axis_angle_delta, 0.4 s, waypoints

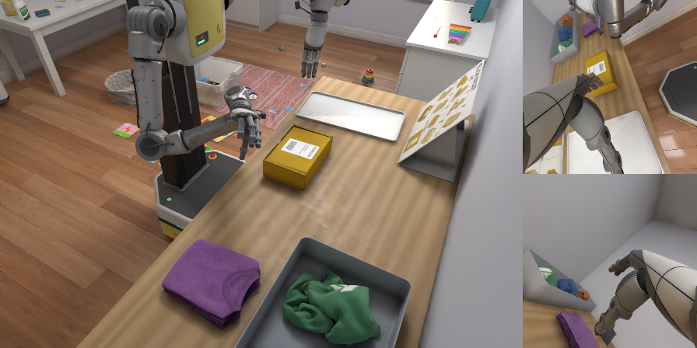R 541 -400 980, 40 -75 -53, 49 -31 81, 104, tips 9 -10 133, 26 111 135, 7 113 135, -11 44 71. L 485 144 1001, -7 26 -96, -26 93 27, 104, tips 6 39 115, 25 -142 112, 6 -143 112, -11 -143 108. Base. Camera 963 -1082 1633, -36 64 -68, 87 49 0

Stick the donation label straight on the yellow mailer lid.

done
